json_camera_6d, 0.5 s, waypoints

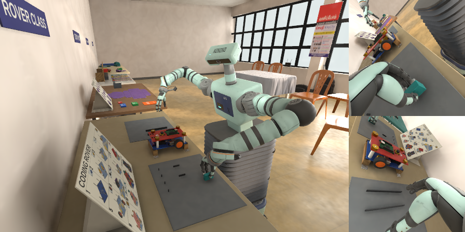R -90 -56 1304, 1 94 35, -42 32 -85, 81, tips 13 -11 103, 20 89 104, 5 90 106. L 150 258 817, 2 93 35, 44 31 -84, 18, tips 13 -23 104, 20 -54 105, 6 -54 105. Base. Camera 560, -1 -94 -35
{"right": {"position": [-0.090, -0.056, 1.304], "rotation": [0.907, 0.140, -0.397, -0.420, 0.324, -0.847], "gripper": 0.081, "thumb": [0.013, -0.011, 0.103], "index": [0.020, 0.089, 0.104], "middle": [0.005, 0.090, 0.106]}, "left": {"position": [0.150, 0.258, 0.817], "rotation": [0.895, -0.172, 0.411, 0.445, 0.310, -0.840], "gripper": 0.018, "thumb": [0.013, -0.023, 0.104], "index": [0.020, -0.054, 0.105], "middle": [0.006, -0.054, 0.105]}, "base": [0.000, 0.000, 0.000]}

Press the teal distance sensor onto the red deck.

{"right": {"position": [-0.090, -0.057, 1.305], "rotation": [0.907, 0.139, -0.397, -0.420, 0.324, -0.848], "gripper": 0.081, "thumb": [0.013, -0.011, 0.103], "index": [0.020, 0.089, 0.104], "middle": [0.005, 0.089, 0.105]}, "left": {"position": [0.102, 0.167, 0.829], "rotation": [0.761, -0.243, 0.602, 0.649, 0.258, -0.716], "gripper": 0.003, "thumb": [0.014, -0.039, 0.100], "index": [0.019, -0.046, 0.103], "middle": [0.005, -0.046, 0.102]}, "base": [0.000, 0.000, 0.000]}
